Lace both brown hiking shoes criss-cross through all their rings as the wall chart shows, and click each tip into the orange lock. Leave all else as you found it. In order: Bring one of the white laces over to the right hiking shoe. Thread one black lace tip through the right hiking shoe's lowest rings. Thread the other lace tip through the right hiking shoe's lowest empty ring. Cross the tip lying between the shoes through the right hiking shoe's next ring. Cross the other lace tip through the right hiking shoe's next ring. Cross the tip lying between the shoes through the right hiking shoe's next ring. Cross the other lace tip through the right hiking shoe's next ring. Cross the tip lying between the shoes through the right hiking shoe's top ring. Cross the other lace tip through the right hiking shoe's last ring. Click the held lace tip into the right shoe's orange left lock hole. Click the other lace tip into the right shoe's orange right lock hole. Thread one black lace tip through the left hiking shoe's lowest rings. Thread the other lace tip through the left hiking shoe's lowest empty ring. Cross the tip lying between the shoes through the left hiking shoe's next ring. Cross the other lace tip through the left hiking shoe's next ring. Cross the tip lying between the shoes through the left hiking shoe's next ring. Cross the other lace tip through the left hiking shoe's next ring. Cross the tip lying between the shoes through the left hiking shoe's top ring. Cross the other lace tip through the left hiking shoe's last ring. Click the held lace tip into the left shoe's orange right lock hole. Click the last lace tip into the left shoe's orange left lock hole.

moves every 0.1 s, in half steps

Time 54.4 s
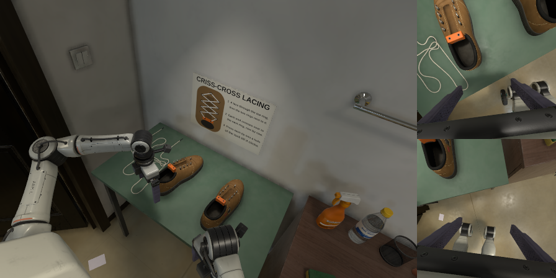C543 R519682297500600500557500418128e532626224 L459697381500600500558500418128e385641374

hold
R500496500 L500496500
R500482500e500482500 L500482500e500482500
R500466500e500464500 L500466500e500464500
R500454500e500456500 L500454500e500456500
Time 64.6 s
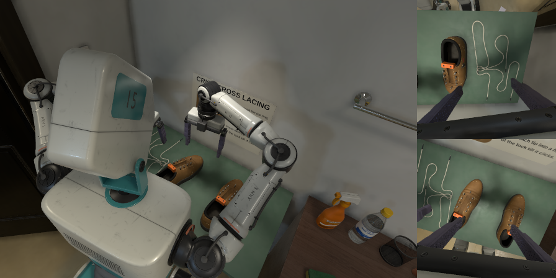C543 R511661408500600500591500458128e559605351 L453676437510597521409500541128e372612414

B501500493
B499500486
B499500486
hold
hold
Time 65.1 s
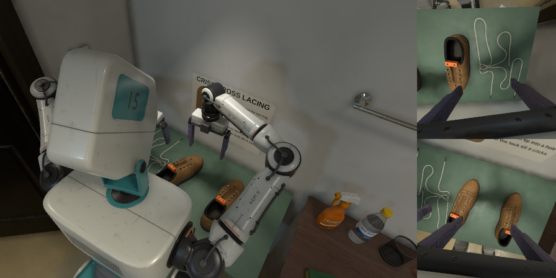C543 R514661406500600500589500455128e561605347 L457676437511597521410500545128e375612416

hold
hold
hold
hold
L499516514498506502460
L497534530497514505460
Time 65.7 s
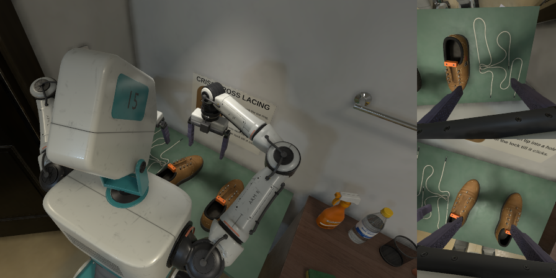C543 R514661406500600500589500455128e561605348 L457677438511597521411500546128e375613417

L496562556494524509460
L497586577491534512460
L497600589489540512460
L494604593487542512460
L494604595487540512467
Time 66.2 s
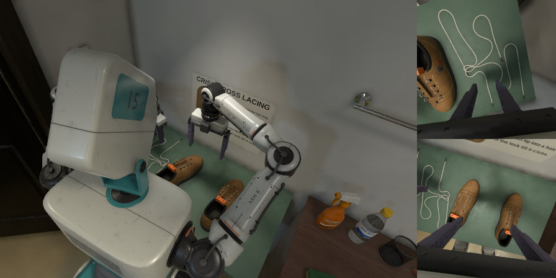C543 R514661406500600500589500455128e561605348 L456700459505600508430498572039e384624424

L496602591490540510500e570550526
L496592573493532505500
L497576551495522503500
L500550529500512502500
L502528511
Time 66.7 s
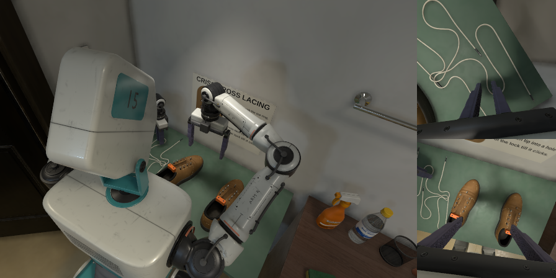C543 R514661406500600500589500455128e561605348 L455722475500600499451501587026e399637429

hold
L500502500
L502500500500500500500
hold
L500500500
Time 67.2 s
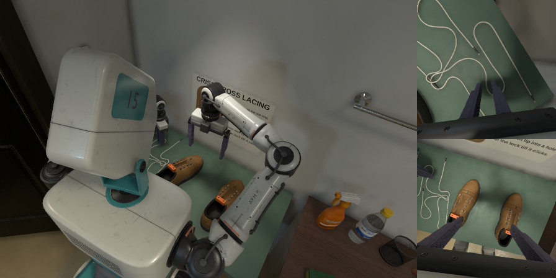C543 R514661406500600500589500455128e561605348 L455724476500600500451500587026e400638429

L500500500500502500500
L500510500500508500500
L500520498500512500500
L500520500500508500500
L500516500500504500500
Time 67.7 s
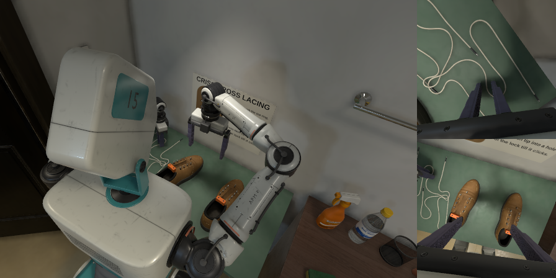C543 R514661406500600500589500455128e561605348 L455727476500600500457500590026e400640429

hold
L500504500
hold
L500504500500500500474
hold
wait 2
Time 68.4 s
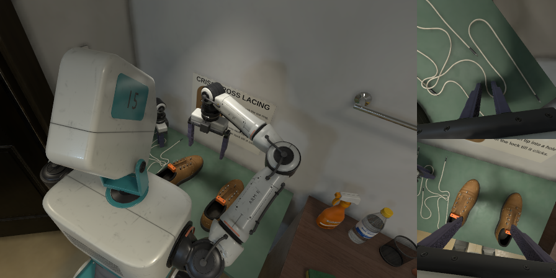C543 R514661406500600500589500455128e561605348 L455728476500600500457500590026e400640429

hold
hold
hold
hold
R500500500500500500460 L500494500
R500500500500500500460 L500482500
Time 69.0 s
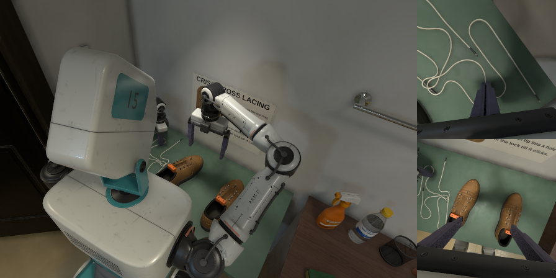C543 R514661406500600500589500455128e561605348 L455727476500600500457500590001e400640429

R500500500500500500460 L500458500
R500500500500500500460 L500440498500498498500
R500500500500500500460 L501426496501490496500
R500500500500500500460 L502416492504482493500
R500500500500500500460 L501408488505474489500
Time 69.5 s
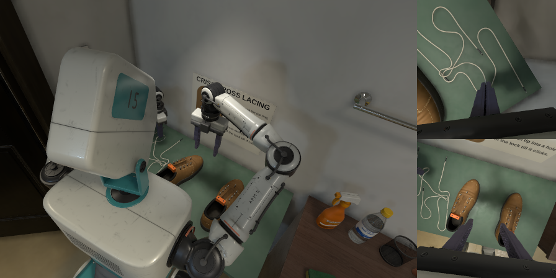C543 R514661406500600500589500455061e561605348 L455708475504600503449500586001e395632428

R500500500500500500460 L501402486505468487500e453452481
R500500500500500500480 L503400484503466484500e457454480
L504402482501466484500e463462482
L501402484501466484500e463466480
R500498500500504500500 L501400484501466484500
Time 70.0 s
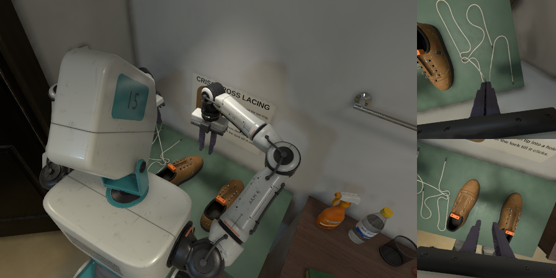C543 R514661406500600500589500455030e561605348 L456683471516598509426506567001e383620422

R501488496501520504500 L503400484500466484500
R504476493504538509500 L503402484500468484500
R505460489505564513500 L504402482500468484500
R505448485502584519500 L504402482498468481500
R506442483499592524500e521474449 L504402480496468481500e484468478
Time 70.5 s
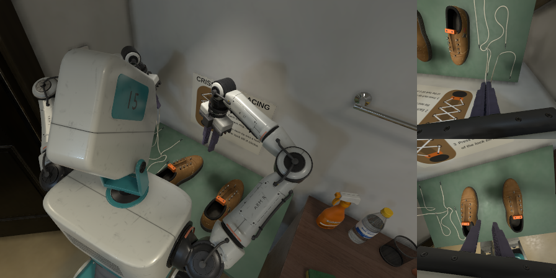C543 R515651403489599506551511415030e565602341 L457652466530594517410522538001e376613417

R508442483496594528500e520472445 L503402478496468481500
R508440483492594529500 L504402474496468481500
R506440483487594530500 L506404475494468480500
R505440485485594532500 L505404477495470478500
R508442483483592533500e513484450 L505404477495470478500
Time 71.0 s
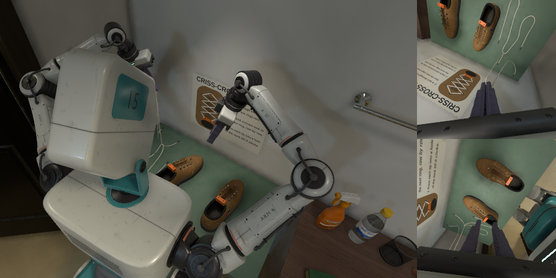C543 R517636399472595514471505405030e570596327 L458628459541588523409539511001e373605411

R508442483478590534500e509484451 L504404472493470478500
R506440483475588538500e508486455 L506404473493470478500
R506442483471586539500e507488457 L506402475491472477500
R508442483467584540500e503488460 L505402477491472477500
R507440485464582541500 L505404477491472477500
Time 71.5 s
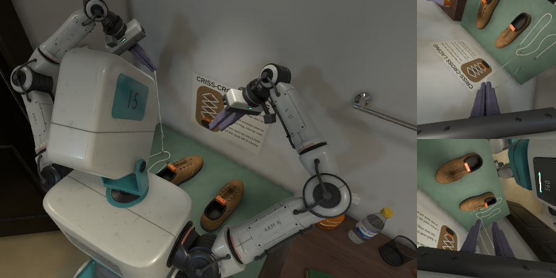C543 R519618394452585523414460469030e572593314 L459598452553580530422559480001e374596406

R506440483462582543500 L506404475489474475500
R506442483458578544500 L506404475489474475500
R506442483455576545500 L504404474487474475500
R507442485453574547500e495490466 L506404475487476475500
R508440483450570549500e497492469 L505410477489478477500
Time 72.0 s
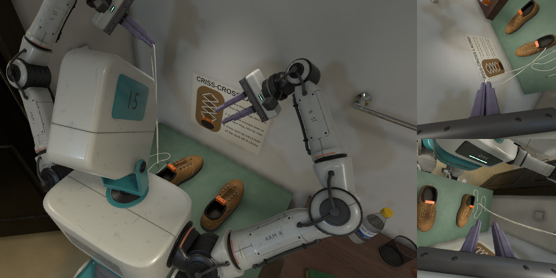C543 R521602389438572531447432550030e572591304 L460571444563570535446571456001e380586399

R506440483448566550500e505502479 L504430482492482482500
R506442483446564552500e509510486 L503454488494488489500
R507442485442562551500e507510485 L501478496497494493500
R505442485439558552500e507506487
R503444484441552553500e507506487
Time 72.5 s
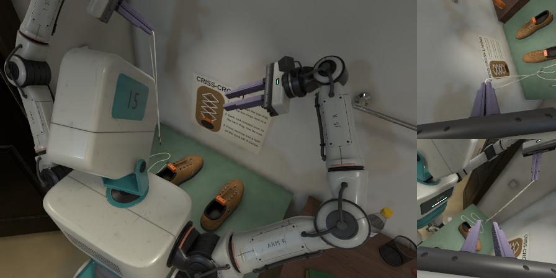C543 R523585384426556537519465592030e573592299 L461563442565566537455573449001e383582395

R505448485444546551500e506508489
R506460489457534540500e507508495
R503476495472520525500e504506499
R500490498487510512500 L500500500
hold
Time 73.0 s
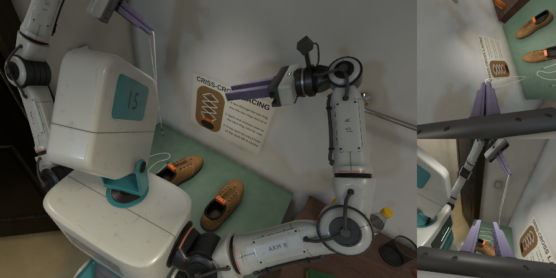C543 R523578382421547540545500589030e575594297 L461563442565566537455573449001e383582395

hold
hold
hold
hold
hold
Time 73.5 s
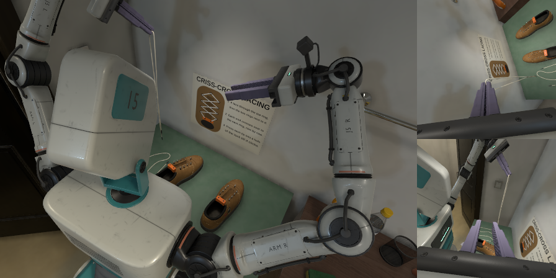C543 R523578382421547540545500589030e575594297 L461563442565566537455573449001e383582395

hold
hold
hold
hold
hold
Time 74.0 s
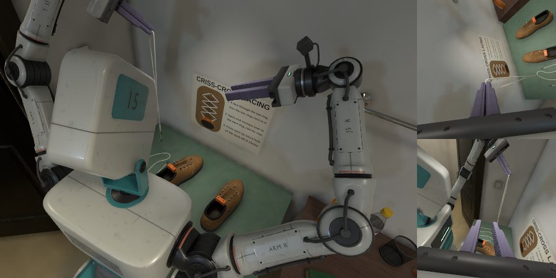C543 R524578382421547540545499589030e575594297 L461563442565566537455573449001e383582395

hold
hold
hold
hold
hold
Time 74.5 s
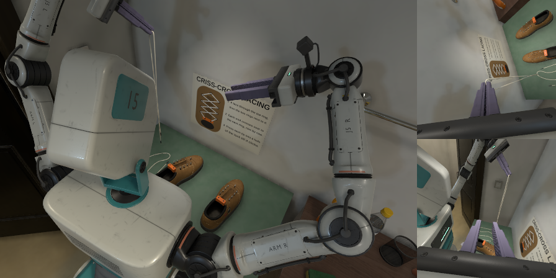C543 R523578382421547540545499589030e575594297 L461563442565566537455573449001e383582395

hold
hold
hold
hold
hold
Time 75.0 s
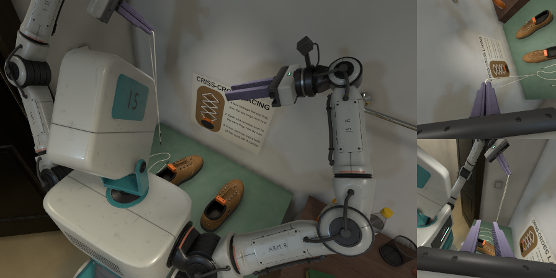C543 R523578382421547540545499589030e575594297 L461563442565566537455573449001e383582395

hold
hold
hold
hold
hold
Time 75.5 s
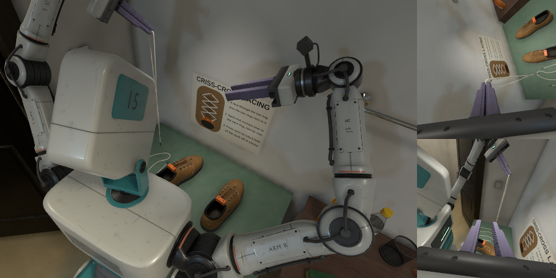C543 R523578382421547540545499589030e575594297 L461563442565566537455573449001e383582395

hold
hold
hold
hold
hold
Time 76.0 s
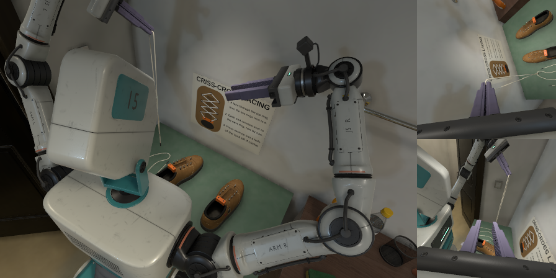C543 R523578382421547540545499589030e575594297 L461563442565566537455573449001e383582395

hold
hold
hold
hold
hold
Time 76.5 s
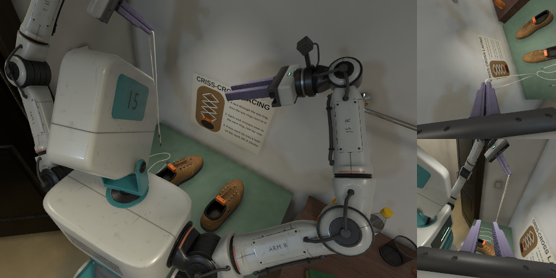C543 R523578382421547540545499589030e575594297 L461563442565566537455573449001e383582395

hold
hold
hold
R498496502 L503498495496500499500
R491492504498500500500 L509496486490502498500
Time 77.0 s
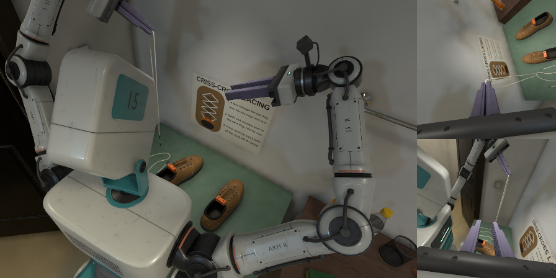C543 R523577382421547540545500589030e574593297 L461562441566566536455572447001e384582395

R482484506 L518494473482502496500
R473478510 L525492462475502494500
R463470512500500498500 L534490446465504492500
R458464515 L540488437459504489500
R455462517498500498500 L544486432455504490500
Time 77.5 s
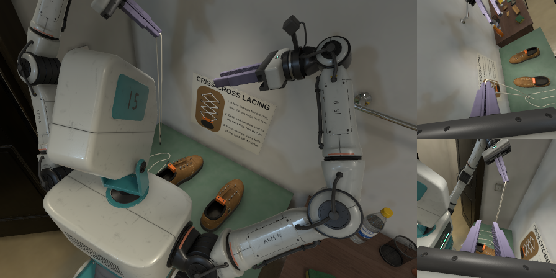C543 R514569386422548539545500589030e569588302 L470559428572569513459557429001e393579395

R453464516 L546484430453504490500
R458468515 L548484431453506492500
R466472513500500500500 L546486430453506492500
R477478509 L546486428453506492500
R482486506500500500500 L544484432455506492500e506506511
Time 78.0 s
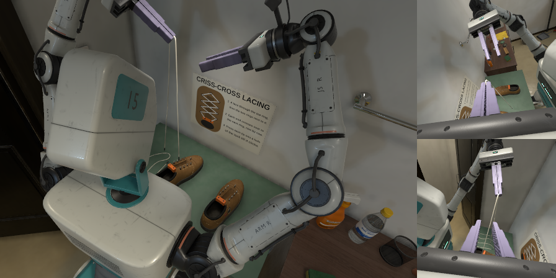C543 R505562389422550539545500589030e561581309 L483555408576561479458523412001e402579396

R489494504 L540484437459504493500e502508511
R491498504500500500500 L534488446464504496500e501512515
R484500509 L525492458472504496500e500508516
R477500513 L518492473480504496500
R470500514 L509496486488502497500
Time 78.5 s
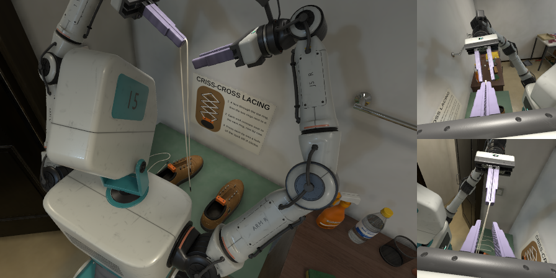C543 R501561391422550538545500590030e558580311 L490553397577551462456501410001e403581399

R468500516
R470502514
R475500513 L500500500
R484500509
R490500506500500500470
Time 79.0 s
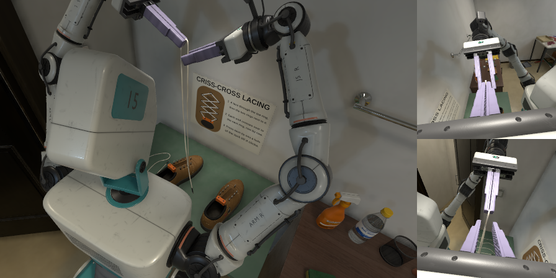C543 R493561395422550538545500590030e556578314 L491553396577550461455500410001e403581400

hold
hold
hold
hold
hold
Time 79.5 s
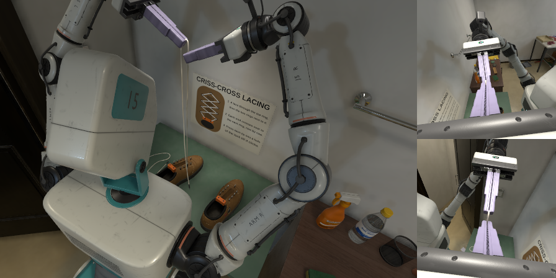C543 R493561395422550538545500590002e555578314 L491553396577550461455500411001e403581400

hold
hold
hold
B500500495
B500500481
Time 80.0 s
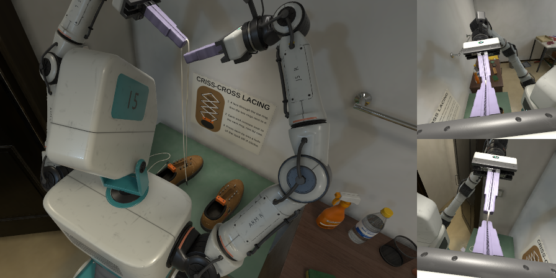C543 R494561395423550539546500589002e555578314 L492553396577550460454500411001e403581400

B500500464
B500500449
L503500497500502500500 B500500440
R502500498 L502500498 B500500437
B500500440
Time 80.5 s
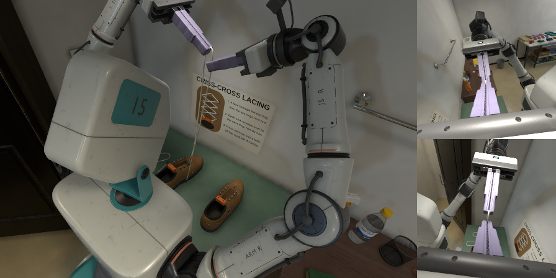C543 R510561384433550555563500577002e554578294 L508553386567550445436500423001e421581408

B500500449
B500500464
R498500502 B500500481
hold
R497500503 L497500503
